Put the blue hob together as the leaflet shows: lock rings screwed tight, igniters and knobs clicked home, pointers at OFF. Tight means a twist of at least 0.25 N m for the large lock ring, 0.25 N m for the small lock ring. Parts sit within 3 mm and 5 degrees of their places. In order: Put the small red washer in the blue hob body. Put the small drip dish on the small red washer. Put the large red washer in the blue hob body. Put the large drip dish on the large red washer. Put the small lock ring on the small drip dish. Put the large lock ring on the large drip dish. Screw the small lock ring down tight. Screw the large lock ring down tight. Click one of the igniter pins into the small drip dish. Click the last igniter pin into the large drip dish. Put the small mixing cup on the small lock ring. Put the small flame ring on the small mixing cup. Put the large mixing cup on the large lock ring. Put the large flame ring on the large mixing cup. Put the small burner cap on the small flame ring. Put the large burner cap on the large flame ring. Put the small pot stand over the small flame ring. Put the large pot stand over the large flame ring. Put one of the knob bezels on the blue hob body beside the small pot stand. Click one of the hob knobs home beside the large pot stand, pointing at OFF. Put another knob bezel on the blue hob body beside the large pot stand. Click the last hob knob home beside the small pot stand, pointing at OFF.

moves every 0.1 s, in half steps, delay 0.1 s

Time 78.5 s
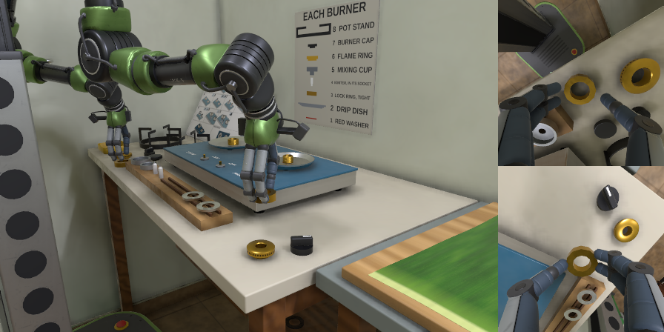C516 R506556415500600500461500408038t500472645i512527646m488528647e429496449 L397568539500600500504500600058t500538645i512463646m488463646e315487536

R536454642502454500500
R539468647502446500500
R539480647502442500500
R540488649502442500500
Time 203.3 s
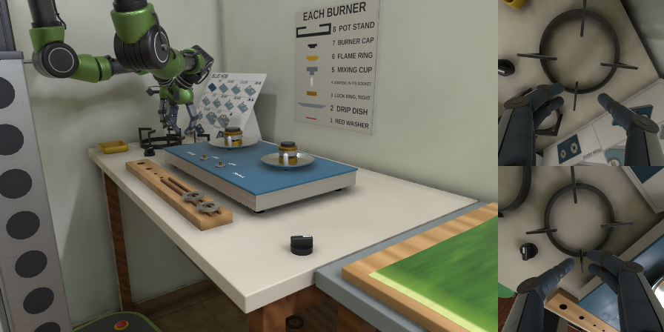C516 R442555564499600500598501482018t500482646i512517647m488517647e438491477 L423555612500600500522500598049t500534645i512467647m488467646e359496533

R500522490 L502506491t500488500i500512500m500512500
R500530490 L502510487502502502500t500488500i500512500m500512500
R501528492500500498500t500504500i500495500m500495500 L503512483t500498500i500501500m500501500
R499520496t500505500 L503512483t500490497i500508498m500508498
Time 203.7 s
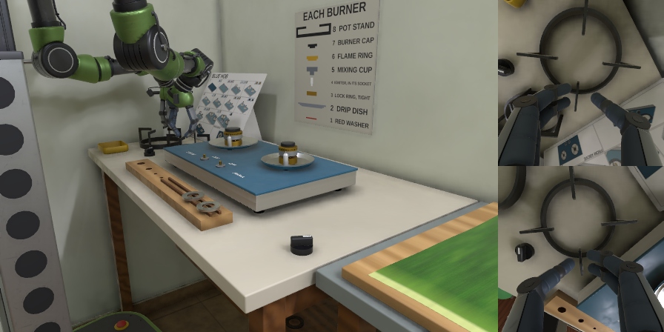C516 R442558563500600500598500482018t500482646i512517647m488517647e438492477 L423556611500600500522500598027t500522645i512478647m488478646e359496532

R500512498t500505500i500495500m500494500 L502514487500502500500t500497500i500504500m500503500
Rt500505500i500494500m500494500 L501514492t500497500i500504500m500504500
R500502498t500505500i500495500m500494500 L499516496t500495499i500505499m500505499
Rt500505500i500494500m500494500 L499512496t500481491i500515494m500515494
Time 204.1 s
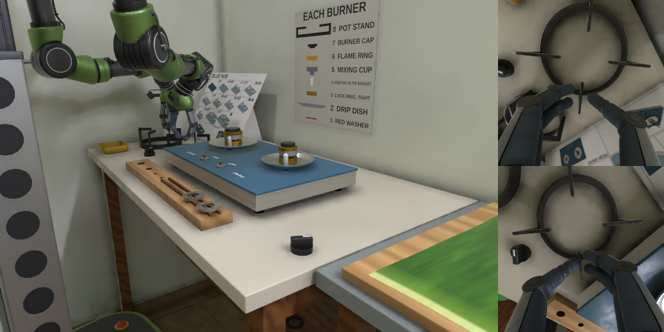C516 R443560563501600500598499482005t500488646i512510647m488510647e438491477 L424558609500600500523500597019t500518645i512482646m488482646e358496532

Rt500502499i500499499m500499499 L500510498t500498500i500502500m500502500
Rt500514492i500489494m500489494 L500508498t500492497i500508498m500507498
Rt500527483i500479488m500478488 Lt500496499i500504499
Rt500534475i500472483m500472483 Lt500496499i500504499m500504499
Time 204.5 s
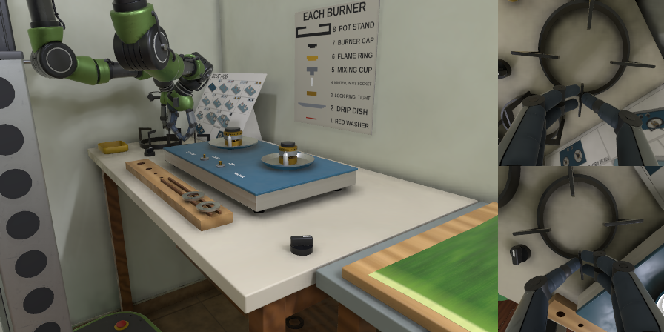C516 R443561563501600500598499482000t500492645i512507646m488507646e438491477 L424560609500600500523500597000t500508641i512491644m488490644e358496532

Rt500532477m500472483 Lt500497500i500504499m500503500
Lt500496499m500504499
Lt500494498i500506498m500505499
Lt500493497i500507497m500506498
Lt500492497i500508497m500507498
Li500509497m500508497
Lt500491497
Lt500490495i500510496m500509496
Lt500489495i500511496m500510496
Lt500488494i500512495
Lm500512495
R500496498 Lt500487494i500513494
R500484498
R499468496 Lt500486493i500514494m500513495
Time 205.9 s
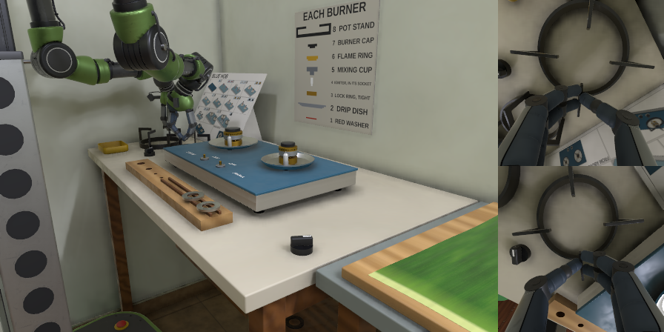C516 R443560563501600500598499482000t500493644i512507646m488507646e438491477 L424560609500600500523500597000t500506642i512492645m488492644e358496532

R501442494 Lt500485492i500515493m500514494
R504418491
R514396479500502500500 Lt500484491i500516492m500515492
R526382467500504500500t500530479i500471482 L499502496
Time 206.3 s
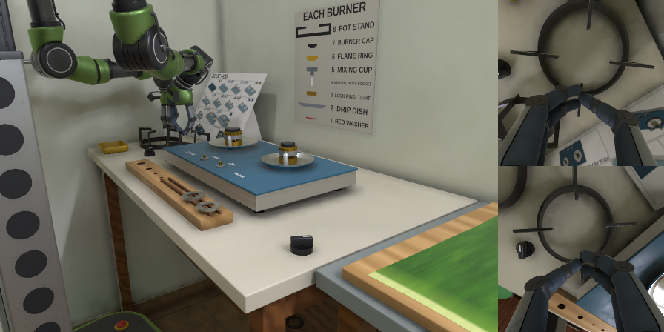C516 R443554562501600500598499482000t500493643i512508646m488507645e438492476 L424560609500600500523500597000t500506642i512492645m488492645e358496532

R541386446500508500500 L499488496t500483491i500517492m500516492
R552396431500514500500 L501468496
R561414420500522500500 L503440493
R565426413500530500500 L508412490t500485491m500512494
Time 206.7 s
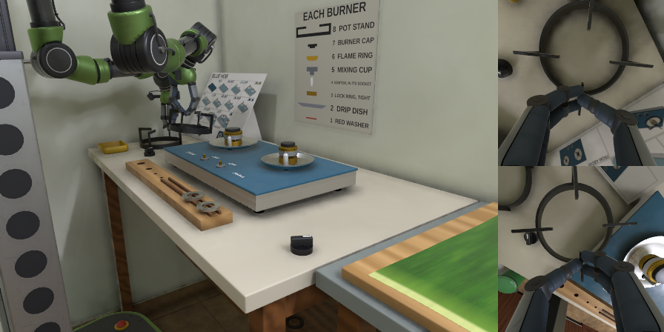C516 R448537556500600500598500478000t500493643i512508646m488507645e438493471 L424559609500600500523500597000t500503641i512496643m488496643e358496532

R567440410500538500500 L520392476
R567452408500544500500 L533382459t500484491i500514493m500514494
R567462410500550500500 L550392438t500485491m500514493
R564470415500552498500t500530480i500470481 L562406426t500509507i500496504m500495504
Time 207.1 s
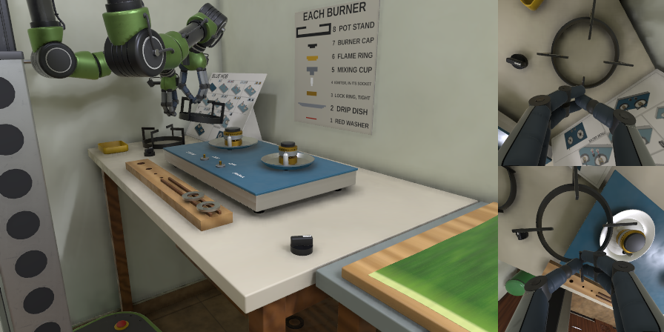C516 R458527543500600500592500461000t500493643i512508646m488507645e437495462 L426544607500600501523499597000t500500639i512498643m488497643e358496532

R547480436500540498500 L552438440t500507507i500498504m500498504
L532466462t500505505i500499502
Lt500496498i500506497m500505498
Lt500479487i500519490m500518490
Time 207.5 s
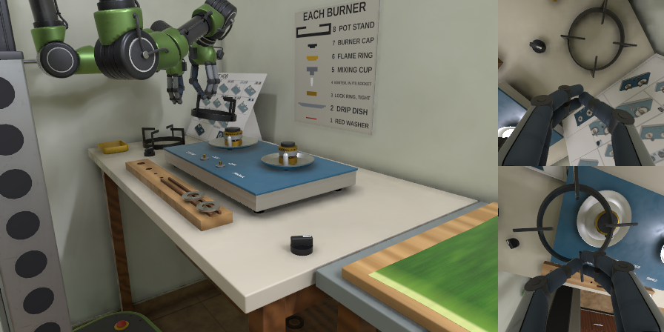C516 R467523532500600499581500441000t500493643i512508646m488507645e435496455 L435532597500600501523499597000t500506645i512495647m488494647e361496533

Lt500470479i500526485m500525485
Lt500477485i500521489m500520489
R502492491 L493496505t500485489i500513492m500513492
R509486482502500500500 L488490514t500502498i500497499m500498499
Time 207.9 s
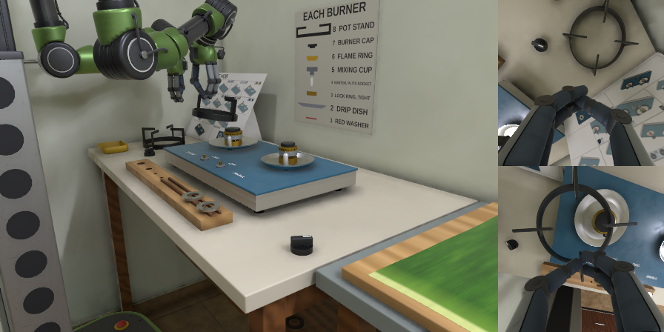C516 R467523532500600499580499440000t500493643i512508646m488507645e435496454 L435532597500600500523500597000t500499641i512501644m488500644e361496533

R524486465504506499500 L478500533500502498500t500517503i500484502m500485502
R539490446504514499500 L467516551t500520504i500481503m500482503
R554494429502526500500 L460548558500504500500t500518505
R562496417502536498500 L461580556m500492502
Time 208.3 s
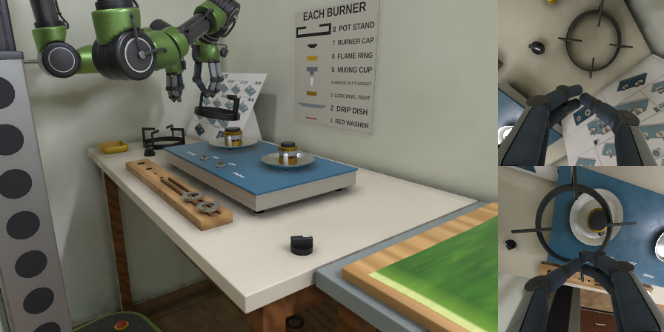C516 R470522528500600500579500438000t500493643i512508646m488507645e434496453 L433532601500600500524500597005t500511643i512490645m488489645e361496533

R565496413500546498500 L469598542t500502501i500497501
R565498413500554498500 L479604528m500499500
R562496415500560498500i500469480 L486590515i500501500m500501500
R560496418500564498500 L491568506
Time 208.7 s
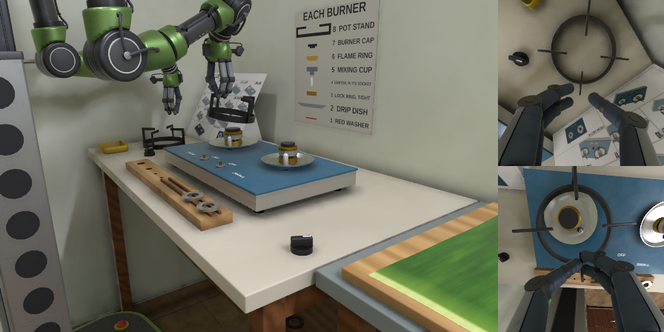C516 R480522515500600500563500423000t500493643i512508646m488507645e430496448 L428546609500600499525501597021t500519645i512481647m488482647e360496533

R559496420500564498500 L496542501
R559498422500564498500 Lt500499500
R559498422500564498500
R559498422500564498500
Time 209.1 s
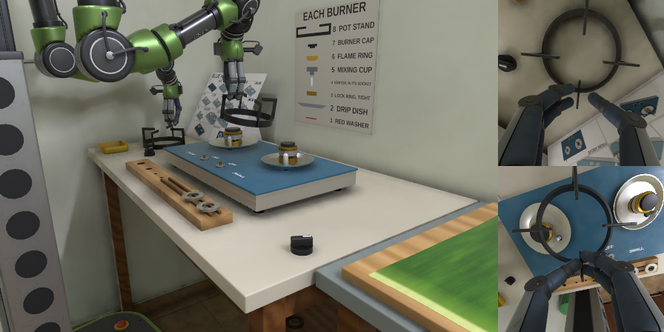C516 R490522503500600500534500406000t500493643i512508646m488507645e426496446 L427554610500600500525500597019t500519645i512482647m488483647e360496533

R560496418500562498500
R562496415500560498500
R565498413500554498500t500529481i500469479
R567500410500546498500
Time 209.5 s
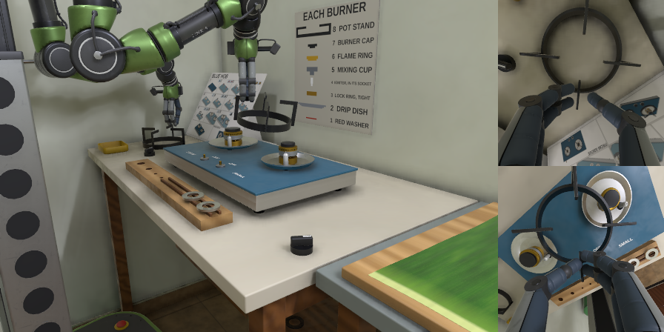C516 R501522489500600500497500400000t500493643i512508646m488507645e423496446 L427555610500600500525500597019t500518645i512482647m488483647e360496533

R561510420500532498500
R549524432500520498500
R532544455
R516562475
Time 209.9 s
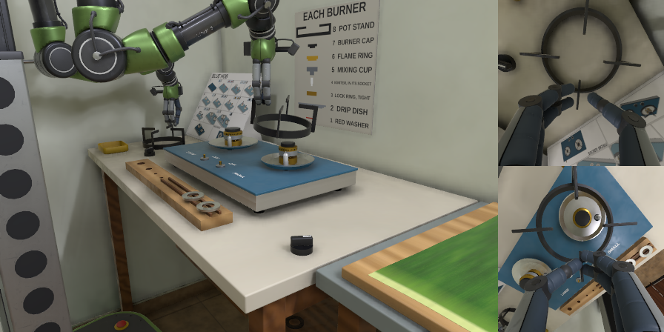C516 R509523478500600501480501402000t500493643i512507646m488507645e426496447 L427555610500600500525500597019t500518645i512482647m488483647e360496533

R506564489
R499554496
R498534498
R498516498
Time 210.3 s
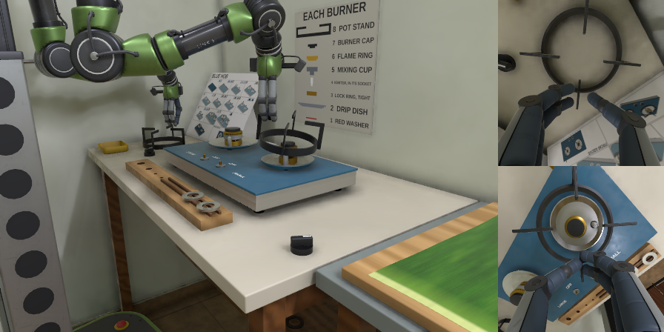C516 R512533475499600500478500402000t500493643i512507646m488507645e424496448 L427555610500600500525500597019t500518645i512482647m488483647e360496533

hold
hold
hold
hold
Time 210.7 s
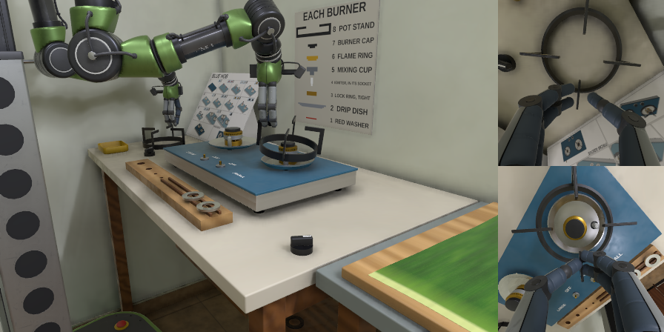C516 R512536475500600500478500402000t500493643i512507646m488507645e424496447 L427555610500600500525500597019t500518645i512482647m488483647e360496533

R498496500500500498500
hold
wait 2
Rt500529482i500468478
L496500501
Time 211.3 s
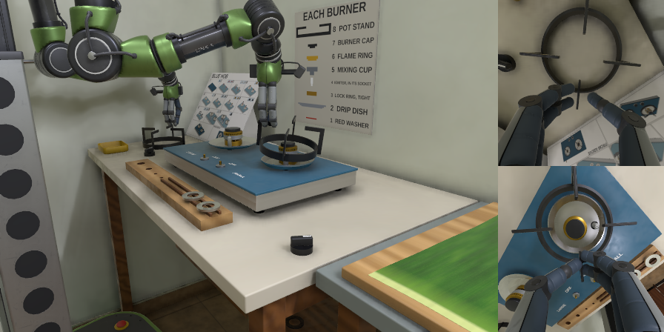C516 R512536475500600500478500402000t500493643i512507646m488507645e424496447 L427555610500600500525500597019t500518645i512482647m488483647e360496533

R496496501
hold
hold
R498496498
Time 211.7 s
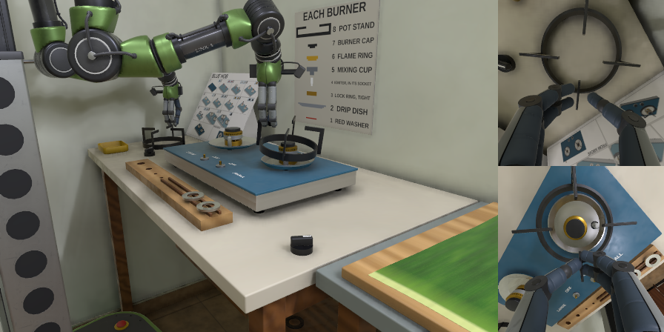C516 R512535475500600500478500402000t500493644i512507646m488507645e424496447 L427555610500600500525500597019t500518645i512482647m488483647e360496533

hold
hold
R496504503493500495500
R493510507488498490500
R488516510481496485500
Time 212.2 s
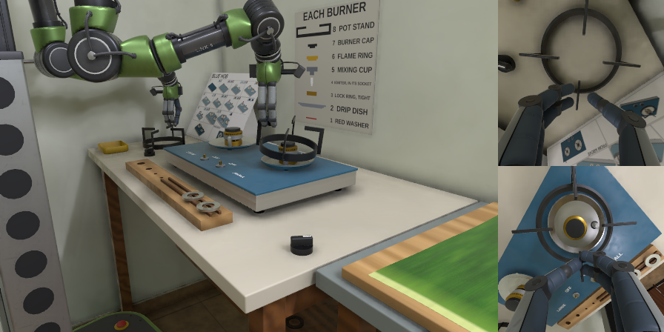C516 R512536475500600500478500402000t500493644i512507646m488507645e423496447 L427555610500600500525500597019t500518645i512482647m488483647e360496533

R486518513479496484500
R488518510481496485500
R491516508486498490500
R494512503
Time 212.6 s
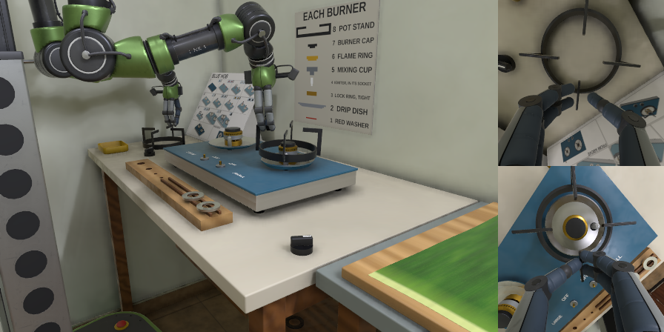C516 R510539477507599489480491402000t500493644i512507646m488507645e420496446 L427555610500600500525500597019t500518645i512482647m488483647e360496533

hold
hold
hold
hold
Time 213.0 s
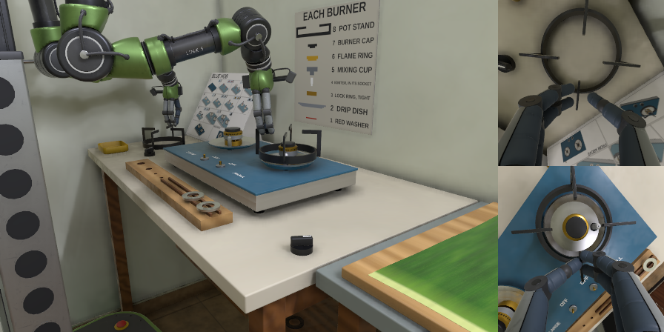C516 R510541477509599486480488403000t500493644i512507646m488507645e419496445 L427555610500600500525500597019t500518645i512482647m488483647e360496533

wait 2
R498496498500500498500
R498496500499500496500
R498498500
R498504500t500529482i500468477m500473484
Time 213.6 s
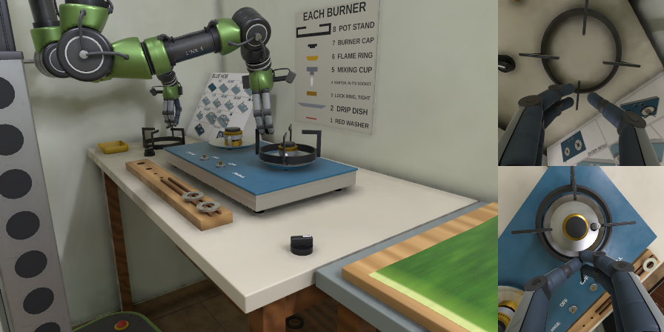C516 R510541477509599486480488403000t500493644i512507646m488507645e419495445 L427555610500600500525500597019t500518645i512482647m488483647e360496533

R498508500
R498512498
R500512498
R500512498
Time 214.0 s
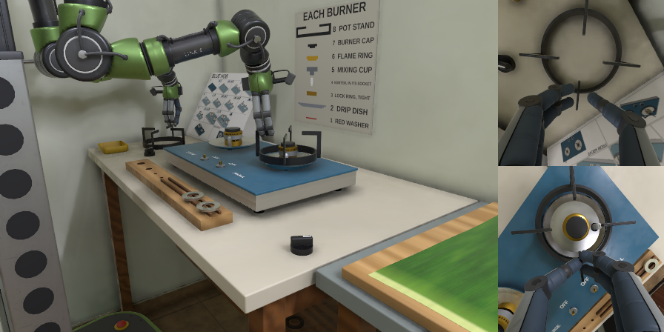C516 R510542477510598486480488403000t500493644i512507646m488507645e418495445 L427555610500600500525500597019t500518645i512482647m488483647e360496533

R498512498
R498512500
R498512500
R498512500
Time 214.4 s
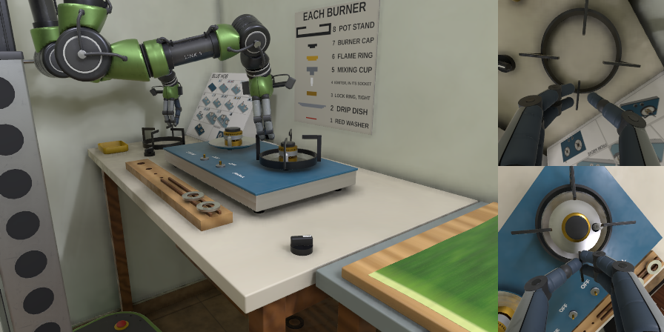C516 R510544477510598486480488403000t500493644i512507646m488507645e418495445 L427555610500600500525500597019t500518645i512482647m488483647e360496533

R498510498
hold
hold
hold
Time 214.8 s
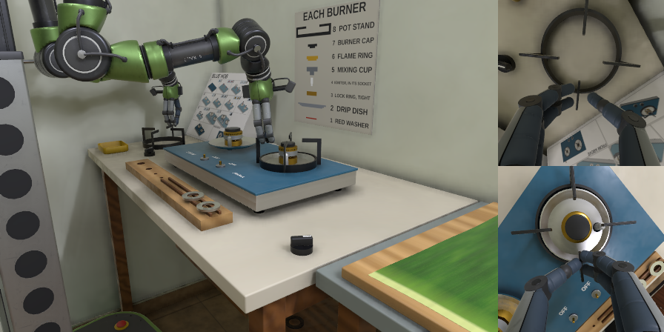C516 R510546477510598486480488403000t500493644i512507646m488507645e418495445 L427555610500600500525500597019t500518645i512482647m488483647e360496533

L499510494
L498522490500502498500
L498530490
L499530492t500497501i500505500m500505500
L499522496t500496501i500506500m500506500
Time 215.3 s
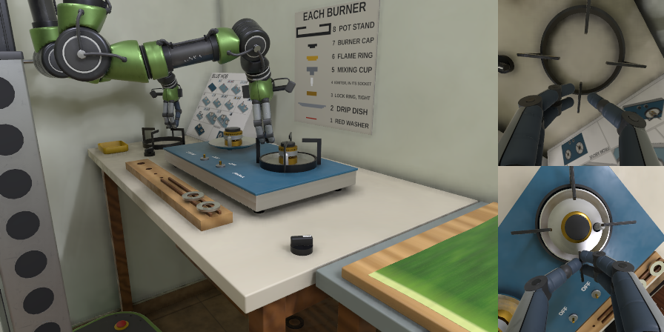C516 R510546477510598486480488403000t500493644i512507646m488507645e418495445 L427558609500600500526500597018t500518645i512483647m488483647e359496533

Lt500495500i500506499m500506499
L500506500t500494500i500506500m500506500
Lt500494500i500506500m500506500
Lt500494500i500505500m500505500
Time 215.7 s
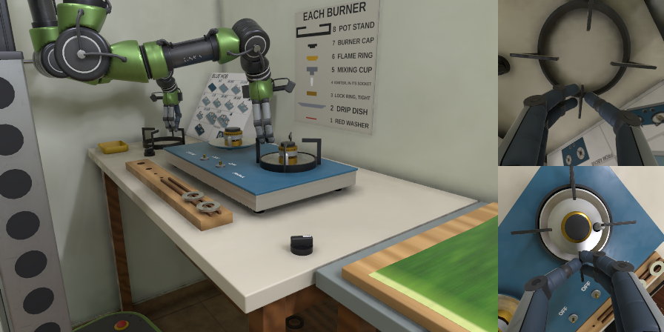C516 R510546477510598486480488403000t500493644i512507646m488507645e418495445 L427561609501600500526500597005t500512646i512490647m488490647e359496533

hold
Rt500528482i500467476 Lt500486492i500511494m500511494
L498500498t500473483i500522488m500522488
Lt500466474i500529482m500529482
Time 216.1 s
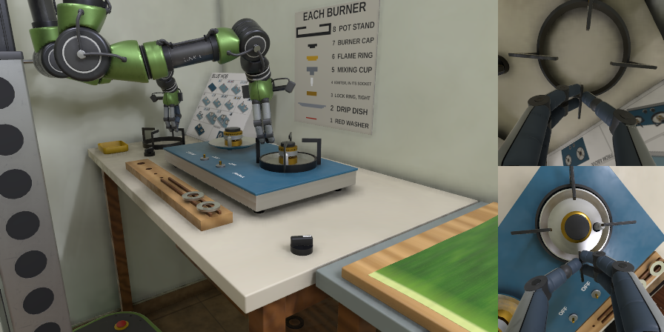C516 R510546477510598486480488403000t500493644i512507646m488507645e418495445 L427561609501600500526500597000t500508645i512492647m488493647e359496533

hold
Lt500467476m500529482
Li500529483
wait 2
R498504498t500515493i500482490m500486494 L498484498
Rt500499500i500499500m500499500 L498468498
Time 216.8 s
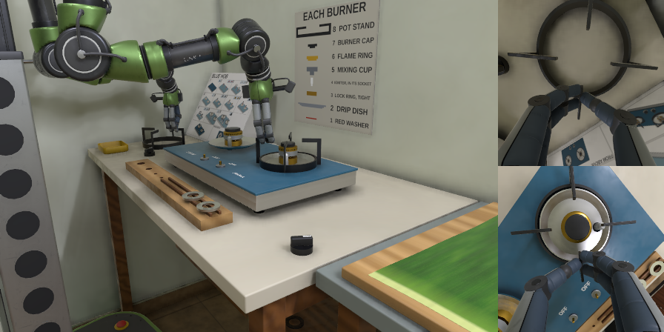C516 R510546477510598486480488403000t500492644i512507646m488507645e418495445 L427561609501600500526500597000t500507644i512493646m488493646e359496533

Rt500499500i500501500m500501500 L501442496
R498502498t500498500i500503500m500503500 L506416491
Rt500497500i500503500m500503500 L518396478
R500494498t500494500i500507500m500507500 L530382462t500468477i500531480m500528483
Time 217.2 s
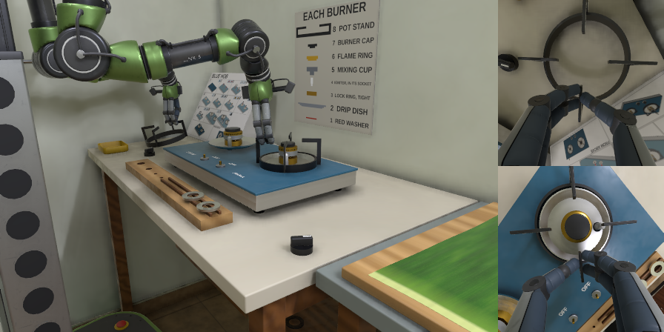C516 R510547477511598486480488403003t500489644i512510646m488509646e417495445 L427552608501600500526500597000t500507644i512492647m488493646e359496532

R500476498t500493500i500507500m500507500 L546386443
R499456494t500496501i500505500 L560398426500500502500
R500446476502502502500t500489501i500511500m500511501 L572416414
R497446450505506503500t500483501i500517500m500518501 L578432406
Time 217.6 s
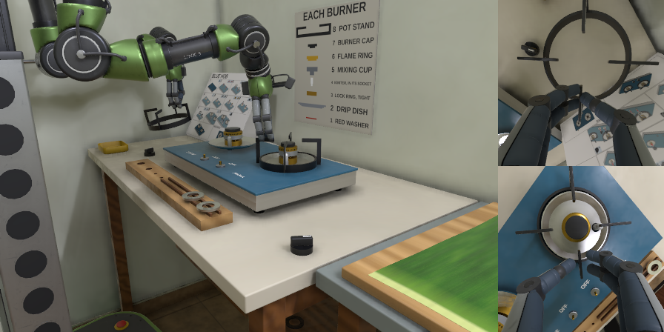C516 R510543477511598486480488403017t500483645i512516646m488516646e418495445 L435536599501600500526500597000t500507644i512492647m488493646e360496533

R492460412507516505500 L583446399
R483476383511528504500t500491500 L586456395500498500500
R469492363515544503500i500504500 L588464392
R456502360517556505500 L588472392
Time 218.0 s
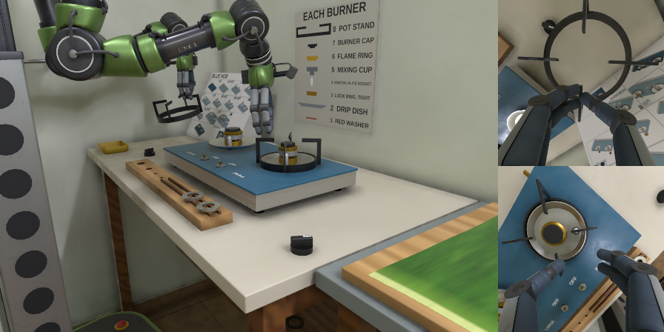C516 R509537464507599490471492405048t500467646i512532646m488532647e415495447 L448528584501600500526499597000t500507644i512492647m488493646e365496534

R443512364515566505500 L588478392498498500500
R430518373515570505500 L590482392498498500500
R413530382511570506500 L590486392
R401542392509564504500 L590490392500498502500
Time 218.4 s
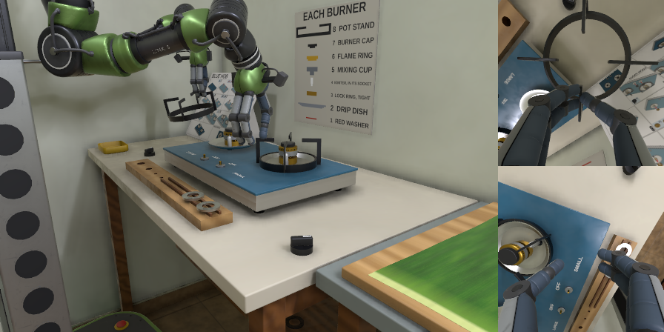C516 R500539443503600497441499419050t500466646i512533646m488533647e408493454 L462525568501600500525500597000t500507644i512492647m488493646e375494534

R393562404503554504500 L590492390
R392582420500542502500 L590494390500496500500t500469478i500532479m500528484
R408596442 L588494390
R430600460498516500500 L588496392
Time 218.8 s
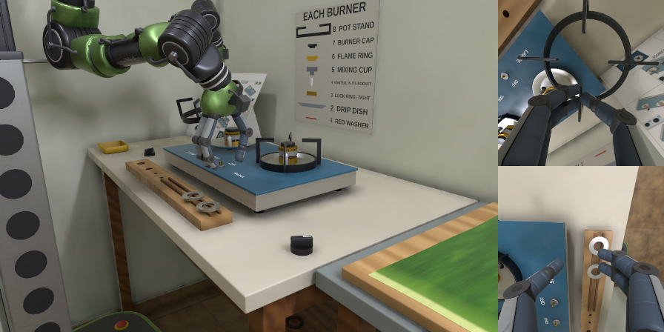C516 R485549428501600500421501439050t500466646i512533646m488533647e402490468 L476524551501600500523500597000t500507644i512492647m488493646e387491531

R455584478 L588496392
R474564489 L587498397
R487538494 L575504409
L558514426
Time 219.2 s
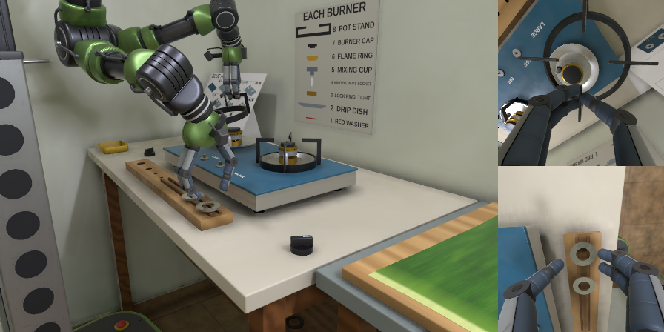C516 R478562425501600500418500443050t500466646i512533646m488533647e404488476 L492525533501600500523500597000t500507644i512492647m488493646e403483524

L534536453
L516554475
L502556491
L500546498
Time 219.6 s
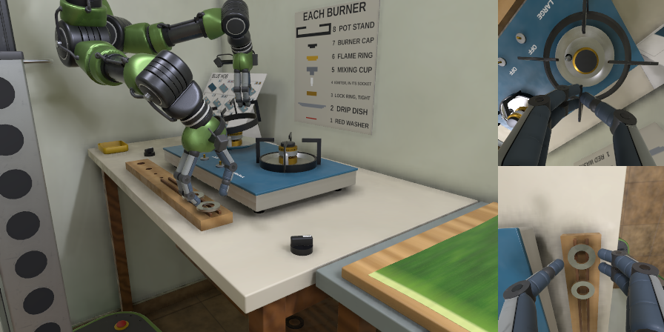C516 R478563424500600500418500443050t500466646i512533646m488533647e405488476 L497531527501600500523500597000t500507644i512492647m488493646e406481522

L498526500
hold
hold
hold
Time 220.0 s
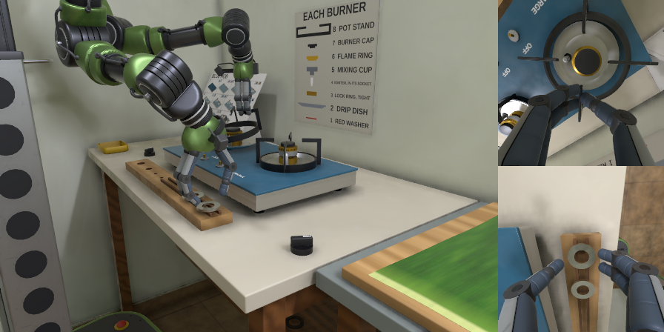C516 R478563425500600499418500443050t500466646i512533646m488533647e405488476 L497535527501600500523500597000t500507644i512492647m488493646e406481522

L496498501500500502500t500469479i500533478
hold
hold
hold
L500500500499500504500
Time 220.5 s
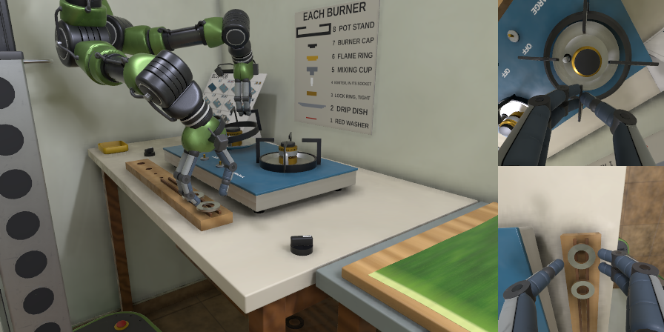C516 R478563425500600499418500443050t500466646i512533646m488533647e405488475 L497536527501600500523500597000t500507644i512492647m488493646e407481522

L502504502496502511500
L507510505491504518500
L512512508490506522500
L514514510488506523500
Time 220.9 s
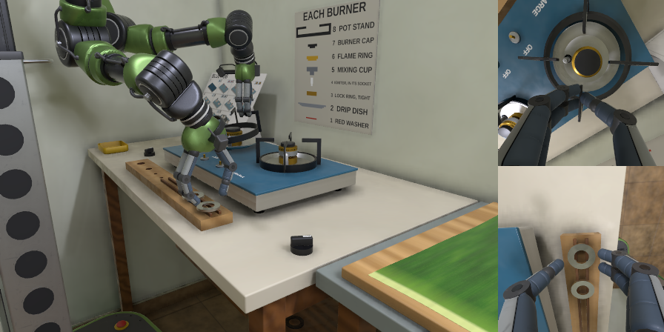C516 R478563424500600499418500443050t500466646i512533646m488533647e405488475 L497537527496600498523503597000t500507644i512492647m488493646e409479522

L512514508488506523500
L507512507
L503508504496502511500
L498504500
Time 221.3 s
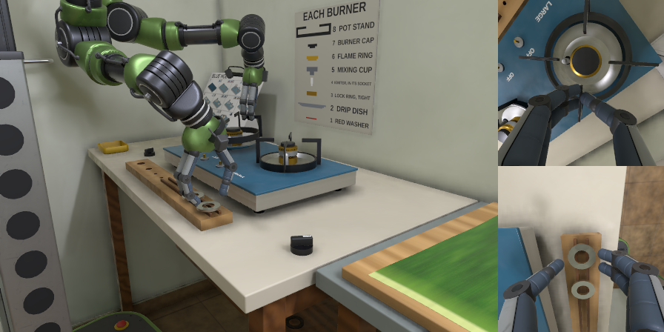C516 R478563425500600499418500443050t500466646i512533646m488533647e405488475 L499540529485599492525512596000t500507644i512492647m488493646e417473523

hold
Li500533477m500527485
hold
hold
